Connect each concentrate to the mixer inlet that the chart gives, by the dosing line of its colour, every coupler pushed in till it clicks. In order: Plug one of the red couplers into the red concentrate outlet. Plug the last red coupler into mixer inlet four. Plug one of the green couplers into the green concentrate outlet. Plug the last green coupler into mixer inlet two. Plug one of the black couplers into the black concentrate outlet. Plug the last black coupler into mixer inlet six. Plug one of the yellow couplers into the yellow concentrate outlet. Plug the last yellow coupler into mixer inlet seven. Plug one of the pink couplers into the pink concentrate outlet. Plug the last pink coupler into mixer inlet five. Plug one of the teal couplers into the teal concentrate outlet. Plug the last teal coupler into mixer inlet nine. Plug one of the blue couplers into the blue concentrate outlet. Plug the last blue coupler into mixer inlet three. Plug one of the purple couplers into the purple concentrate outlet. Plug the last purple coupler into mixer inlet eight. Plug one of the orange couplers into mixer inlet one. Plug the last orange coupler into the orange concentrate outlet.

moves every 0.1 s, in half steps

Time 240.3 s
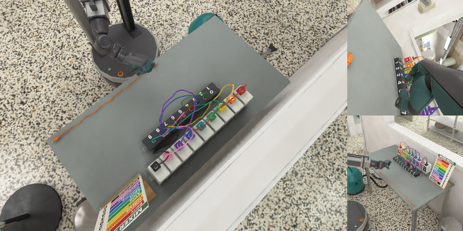C574 R472705362532586460595469508008t518529604i518567605m506536587r492531578l482533571e425663399

R499512546559534492500
R499516544557534494500
R499518544557534494500
R499520542557536494500
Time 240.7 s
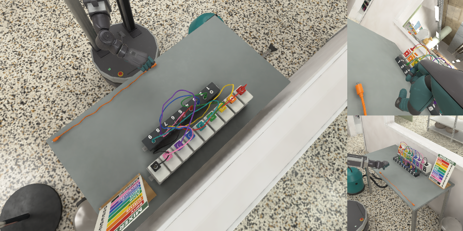C574 R471709372530595490590468471008t518529604i518567605m506536587r492531578l482533571e425663404

R499526542556536496500
R499536540556536496500
R497544534554536498500
R496558526554538500500
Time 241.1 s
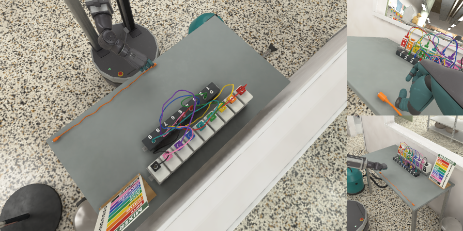C574 R471717382534592519577484439008t518529604i518567605m506536587r492531578l482533571e425667409

R497570516552536500500
R497570510538524501500
R498556506520512501500
R500534502
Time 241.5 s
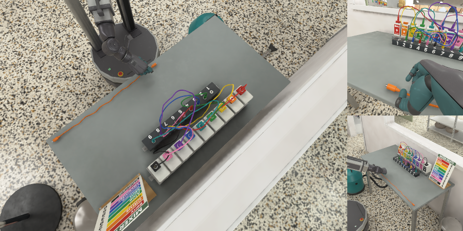C574 R471729384539586534567499426008t518529604i518567605m506536587r492531578l482533571e426678408

hold
R500500498500500502500
hold
hold
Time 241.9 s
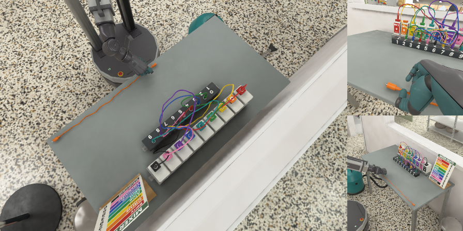C574 R471730384538586534566500425008t518529604i518567605m506536587r492531578l482533571e426679408

R517502513
R530508528498500500500
R530520528500502500500
R521530518
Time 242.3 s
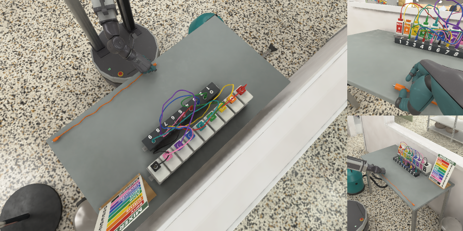C574 R475732389538586534566500425008t518529604i518567605m506536587r492531578l482533571e429680412

R510528507
R502520500
R500516498
R500512498
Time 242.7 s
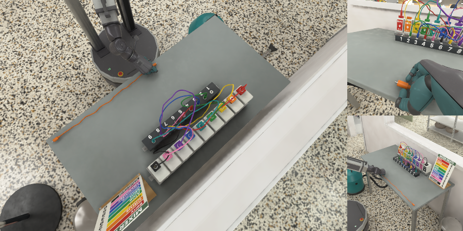C574 R476737390539586534566500425008t518529604i518567605m506536587r492531578l482533571e430684412

R500508498
hold
Ri500500501
Rt500501500i500499501
Rt499504500i500496500
R500504500t499505500i500496500
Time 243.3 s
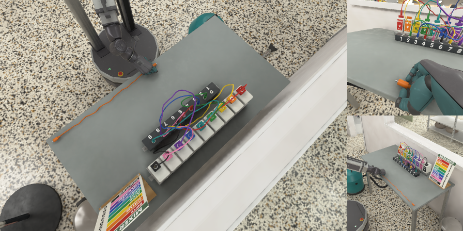C574 R476737389539586534566500425006t518530604i518565604m506536587r492531578l482533571e430684412

Rt500504500i501496500
Ri501496500
Ri501496500
Ri499500500
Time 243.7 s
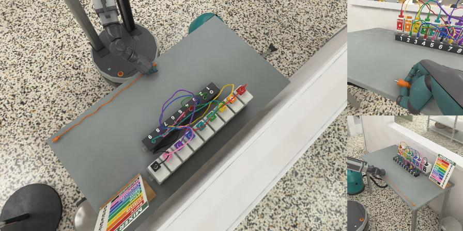C574 R476737390539586534566500425000t518533604i519561604m506536587r492531578l482533571e430684412

Rt500504498i501494497m500499498r500500498l501500498
Rt501511495i502488493m500498496r500499496l501499496
Rt501515492i503484490r500499496l502499496
Rt501515492m500498496r500499496l502499496
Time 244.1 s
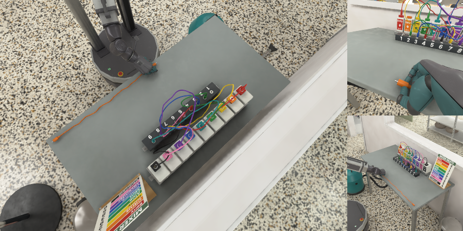C574 R476737390538586534566500425000t518535603i519559603m506535584r492531575l482532568e430684412

Rt501516492i503485491m500498496r500499496l502500496
Rm500498496r500499496l501499496
Rm500499496r500499496l501499496
Ri503485490m500499496r500499496l501499496
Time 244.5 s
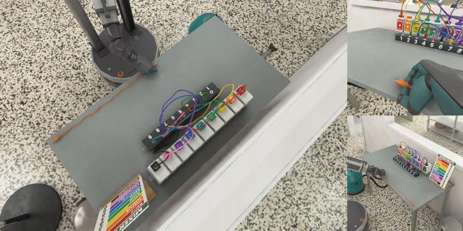C574 R476737390538586534566500425000t518535604i519559604m506533579r492529571l483531563e430684412

Rm501499496r500499496l501500496
Rt501515491m501499496r500499496
Rm500499496r500499496l500500498
hold
Rm500500497r500500497l500501498
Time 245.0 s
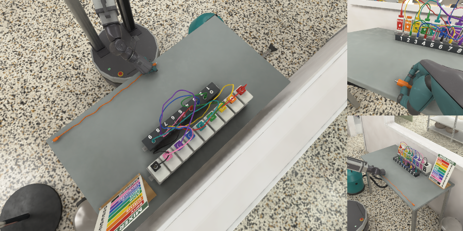C574 R476737390538586534566500425000t518535604i520559604m507531574r492528567l483530558e430684412

hold
R502500498
R502480496498500498500m500501498r500501498
R506454494494498498500t501514492i502486491
R523430490480490501500t501509495i501491495r500500498
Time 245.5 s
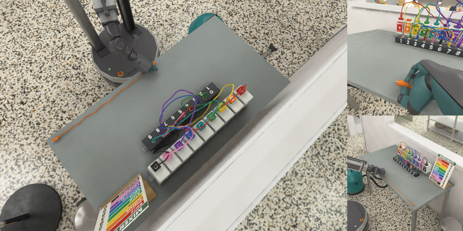C574 R476735389539586533566499425000t518535604i520559604m507532571r492529564l483531556e430681413

R543418483466480501500t501507496i501493496m500500499
R564422477456472503500t501508495i501491495
R576432474450468502500t501510494i502489493
R584448472448466504500t501512493i502487492
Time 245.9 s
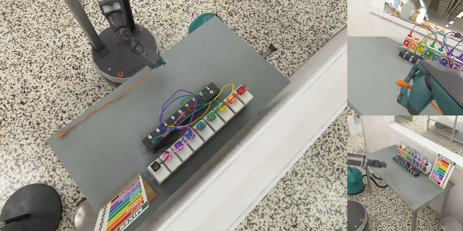C574 R488717384532594512579480442000t518535604i519559604m507532569r492528563l483531556e440668413

R586460470450466504500t501513492i502486491
R591470469449464506500t502515491i501485490
R591478469449466508500t502516490i502485489
R593484467447466508500
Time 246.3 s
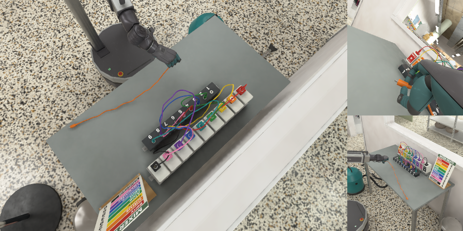C574 R506710377527595485591470472000t518535604i519559604m507532569r492528563l483531556e455664409

R591486467447468508500i503485490
R595488465445468510500
R595492463447468510500
R601494459445470512500
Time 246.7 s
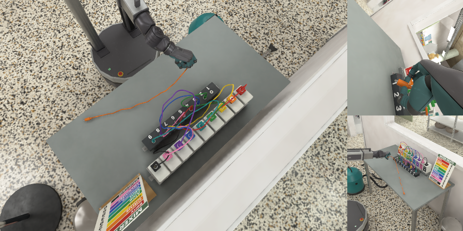C574 R525707369526586457596474506000t518535604i520559604m507532569r492528563l483531556e471664405

R602496455447472512500
R606502448449474512500
R605512438451476512500
R587526430459482511500
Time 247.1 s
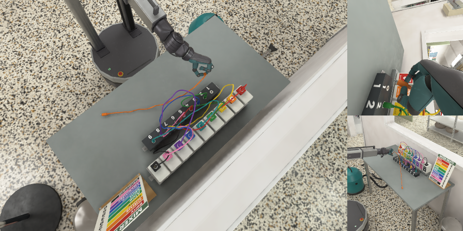C574 R544707359528571436595487528000t518535604i520559604m507532569r492528563l483531556e491667398

R564536429471488510500
R543538439483492507500
R523530456492496503500
R510518475
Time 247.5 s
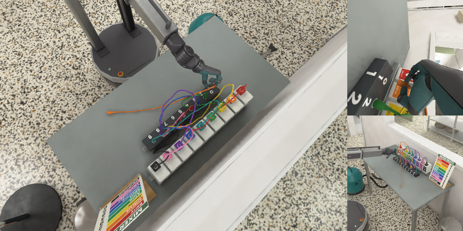C574 R556713345530561426593500537000t518535604i520559604m507532569r492528563l483531556e501674387

Rt502511493i502489494
Rt501507495i501493496
hold
hold
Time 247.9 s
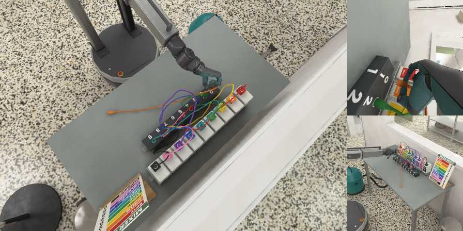C574 R557714344530560426593500537000t519535605i523559604m507532569r492528563l483531556e502675386

hold
hold
hold
hold
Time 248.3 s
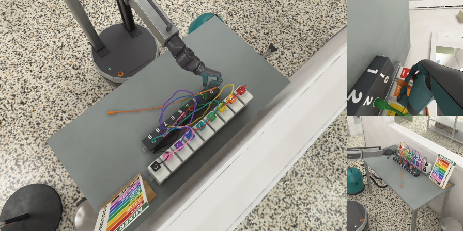C574 R557714344530560426593500537000t519536604i520560604m507532569r492528563l483531556e502675386

R498508500484500493500
R496514500473498486500
R496518500473500488500i501491495
R496520500481502493500t501506497i501492496
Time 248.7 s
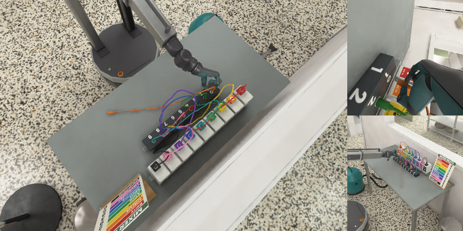C574 R557716343533549420593499538000t519536604i520560604m507532569r492528563l483531556e500682390

R498514500
hold
Rt500507496
hold
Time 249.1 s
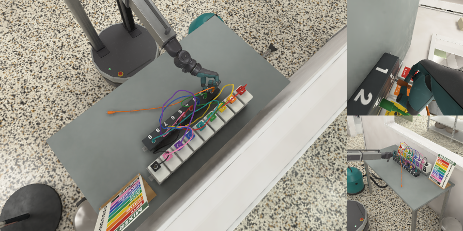C574 R556718343533544416593500537000t520535604i520559604m507532569r492528563l483531556e499685391

hold
hold
R498502498
R498506496
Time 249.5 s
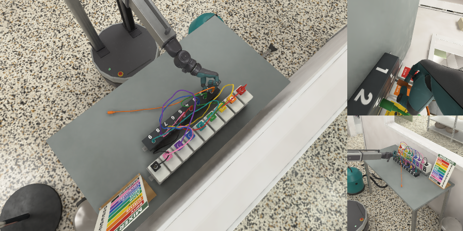C574 R556718343533544416593500537000t519535604i520559604m507532569r492528563l483531556e499685391

R498510496498500500500
R500512498
R500512500
R500510502
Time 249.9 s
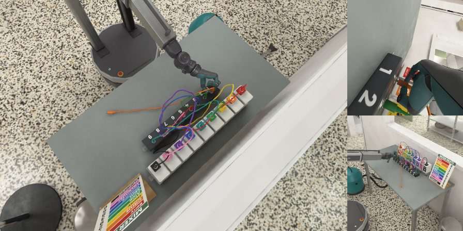C574 R556720343533543416593500537000t519535604i520559604m507532569r492528563l483531556e499687391

Rt501508495i501490494
Rt501510494i501489493
R498506498t502511493i502488492
Rt502513493i503487492
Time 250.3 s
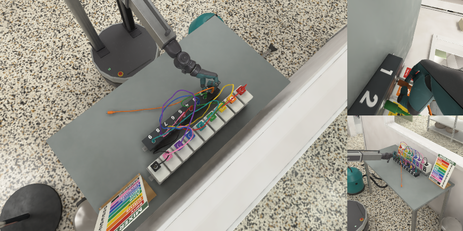C574 R556720343533543416593500537000t518536604i519559604m507532569r492528563l483531556e499687391

Rt503517490i504483489m500500501l501500501
R502510498t503519488i504482487
R502514498t503520487i505481486
R500518498
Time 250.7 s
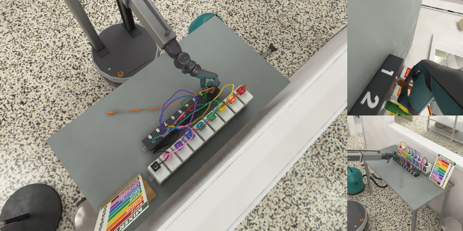C574 R556721344533543416593500537000t517536604i519558603m507532570r493528564l483531556e499688391

R500520498
R500520498
R500518496
R500514496
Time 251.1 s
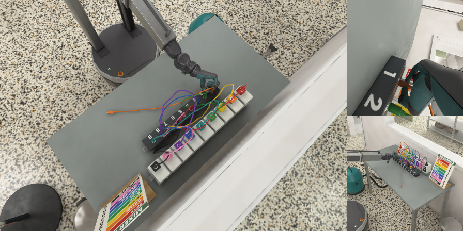C574 R556722344533543416593500537000t516536604i519558603m507532570r493528564l483531556e499689391

hold
hold
R500508498t502511494i502490494
R500504500t501500500i500499500r500500499l500500499
R500502500t500499500i500501500r500500501l501500500
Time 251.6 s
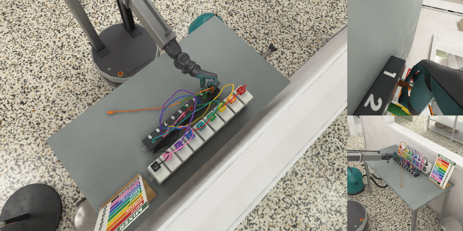C574 R556722344533543416593500537000t516535604i519560604m507532570r493528563l483531556e499689392

R500500498r499500500l500500501
R500500498500500500500t500499500i500500499r499500500l500500501
R498498500t500499500i500501500r500500499
R493486514t500495499i499504500m500500501r501500500
R486472531t500493500i499506501m500500506r500501505l500499505
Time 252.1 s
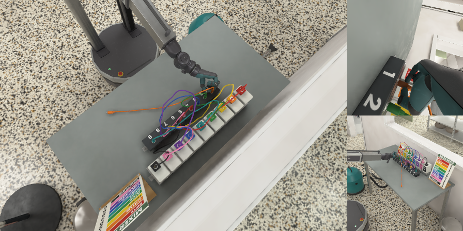C574 R556722344533543416593500537000t516534605i519561604m507532570r492528564l483531556e499688393

R478450553t501495500m499502510r499501506l500500509
R469432562504498498500t501499500m500502507r499503507l500501510
R450422548508502497500i500500501m500501504r499502508l500501508
R428424523514506497500m500501503r499501507l500501504
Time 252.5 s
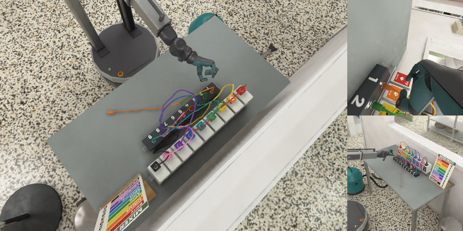C574 R549709356534545417593498537007t517529604i518567605m507534579r492531573l482531566e491676403

R402446495520514499500l500501502
R382472473526520502500m500501503r500500502l500501502
R373490460530528504500m500501503l500501503
R371498454532532506500m500501503
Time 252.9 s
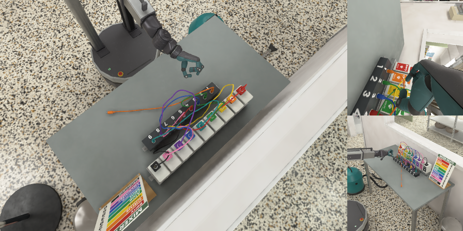C574 R526701354523559422597493524006t517529604i518566605m507534582r491531578l482532569e474665403

R375502453531536508500m499501503
R373502452533542511500m499501503
R373504450531550510500m500501503l500500501
R373506448529556510500m500501502
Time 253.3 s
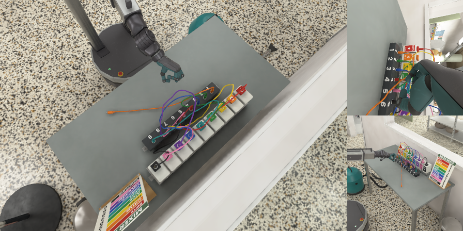C574 R500702345499575434600496495006t517529604i518566605m506535585r491531578l482532570e461658398

R377508451525560510500
R377510451521562510500
R379510451515566509500
R383512451511566509500
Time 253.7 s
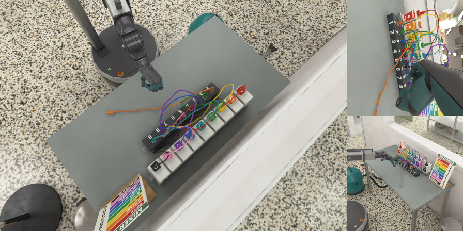C574 R474704337471584454589505454007t517529604i518566605m506536586r491531578l482532570e452655392

R381512451505568508500
R383514453499568508500
R379518453493568508500
R379524451487564507500
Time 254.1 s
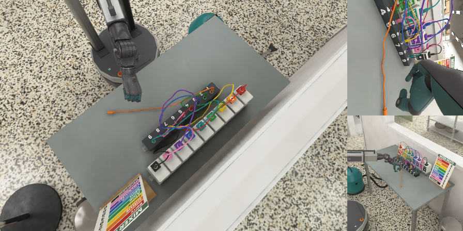C574 R449707329451583474557508419007t517529604i518566605m506536586r491531578l482532570e447657385

R377530451485560507500
R383540455483554509500
R405560463487546509500
R432578473491534509500
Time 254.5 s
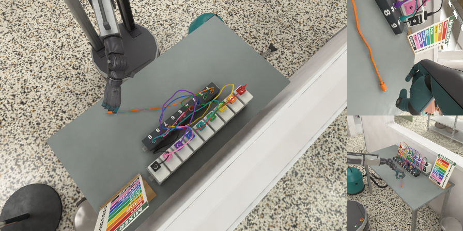C574 R427714321441579486526502403007t517529604i518566605m506536586r491531578l482532570e439667377

R463578483495520508500
R486564493498510506500
R498538498
hold
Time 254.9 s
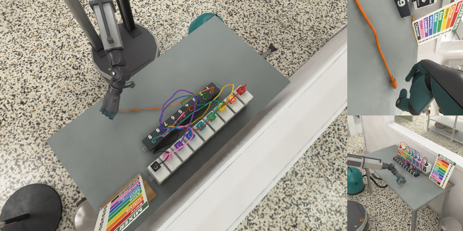C574 R420728319436576492513500401007t517529604i518566605m506536586r491531578l482532570e440680373

hold
hold
R504510498
R508520499
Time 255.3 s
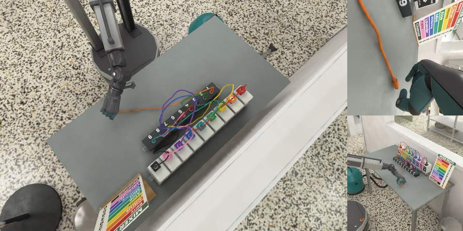C574 R420729319436576492513500401007t517529604i518566605m506536586r491531578l482532570e440680373

R508524499
R504522498
R502520498
R500518500
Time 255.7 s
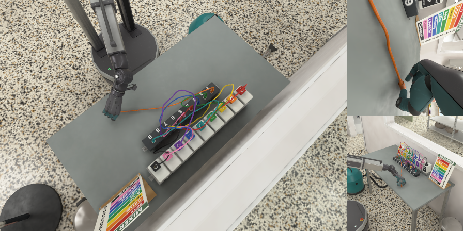C574 R421734319436576492513500401007t517529604i518566605m506536586r491531578l482532570e441684373

R500516500
R500512500
R502508498
hold
hold
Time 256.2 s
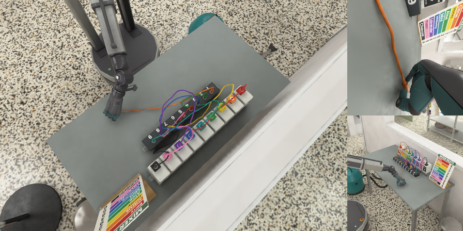C574 R421736319436576491513499401007t517529604i518566605m506536586r491531578l482532570e441687373

Rt500502500i500498500
Rt501505500i501495499
hold
Rt500504500i501495499
Ri501495499
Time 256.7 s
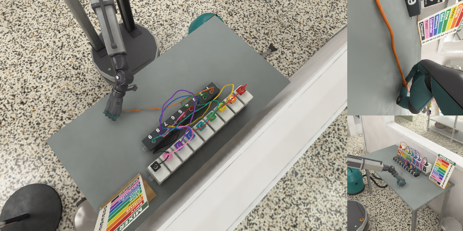C574 R421736319436576491513499401000t518534604i518562604m506536586r491531578l482532570e441687373

hold
Rt500500498
Rt501507495i501492495m500499496r500499497l501499497
Rt502513492i503487492m500498496r500499496
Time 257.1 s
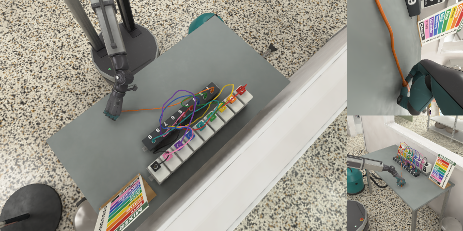C574 R421736319436576491513500401000t517534603i519559603m506536585r492531577l482532569e441687373

Rt502514492i503487491m500498496r500499496l502499496
Rt501512495i502490495m500498496r500499496l502500496
Rt501507497i501494498m500498496r500499496l502500496
Rm500499496r500499496l501499496
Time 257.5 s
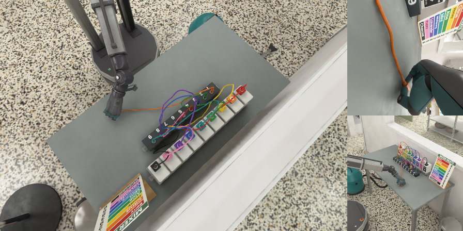C574 R421736319436576492513500401000t517535604i519559603m506533580r492530573l483531564e441687373

Rt501507496i501493497m500499496r500499496l501499496
Rt501509495i502491495m500499496r500499496l500499496
Rt501510494i502489494m500499496r500499496
Rt502512493i503488493m500499496r500499496l500500498
Rt502514492i503487492m500499496r500500496l500501498
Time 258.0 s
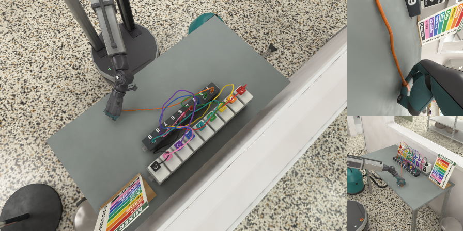C574 R421736319436576491513500401000t518535604i520559604m507532575r492528568l483530559e441686373

Rt502515491i502485491m500500497
R500508500502500500500m500500497r500500497
Rt503513492i502488493r500500497
Rt503514491i503487492m500501498
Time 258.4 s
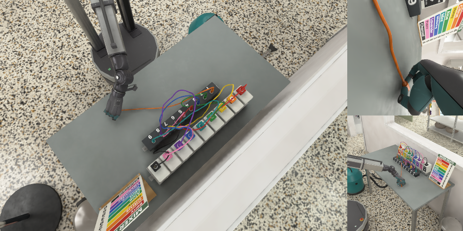C574 R421736319436577492513500401000t517536604i519559603m507532571r492528566l483531557e441686372

R500498498500500500500t503515490i503486491r500501498
R500476498498500498500r500501498
R504446498494500496500t502513491i503488493
R514412501487502491500t501509494i501492496l501500500
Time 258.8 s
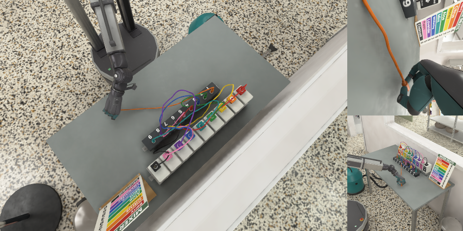C574 R421731319437577490513498401000t518535604i519559603m507533570r492529564l483531557e440682373

R526392506481504483500t500506496i501494498
R536378507476506476500
R544374507472506470500t501508495i502492496
R550378506472506468500t501510493i502490494l500500501
